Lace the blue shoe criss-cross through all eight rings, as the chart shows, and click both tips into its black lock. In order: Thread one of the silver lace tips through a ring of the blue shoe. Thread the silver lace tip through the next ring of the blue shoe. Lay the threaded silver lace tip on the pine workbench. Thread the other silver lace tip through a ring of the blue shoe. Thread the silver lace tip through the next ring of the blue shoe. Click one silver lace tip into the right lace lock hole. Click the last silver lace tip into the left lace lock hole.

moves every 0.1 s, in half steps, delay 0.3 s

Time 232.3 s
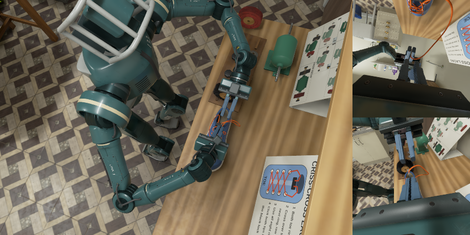C570 R515759326537550578591496459003e428758263 L519747331463534413592498460014e523743451

L500500500500500500540
L500500500500500500540
L500500500500500500540
hold
hold
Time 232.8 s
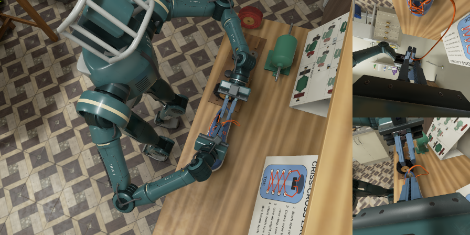C570 R515759326537550578591497459003e428758263 L519747331463534413592498460021e523743451

hold
hold
hold
L499502498
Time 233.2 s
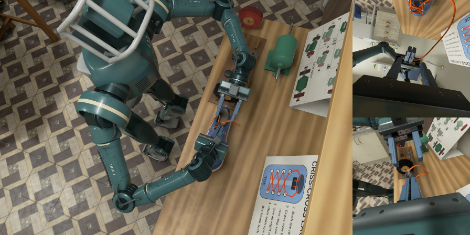C570 R515759326537550578591497459003e428758263 L519747331463534413592498460056e523743451

L491510486501500497500
L483520474
L484518474
L491512480
hold
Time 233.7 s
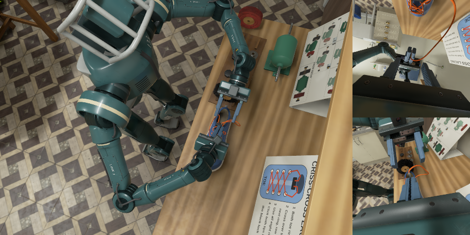C570 R515759326537550578591497459003e428758263 L518749329464535414592497460056e523744448

hold
hold
L500500500500500500460
L499500498500500500460
